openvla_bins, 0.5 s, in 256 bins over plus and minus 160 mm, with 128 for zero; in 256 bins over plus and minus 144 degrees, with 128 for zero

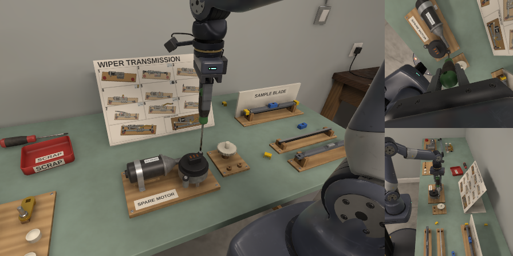R 31 -68 554, -3 83 56, -15 -56 82, 32. Base. Camera 1359, 4 -83 -56

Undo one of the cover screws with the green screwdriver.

129 134 131 129 110 116 55 128 128 128
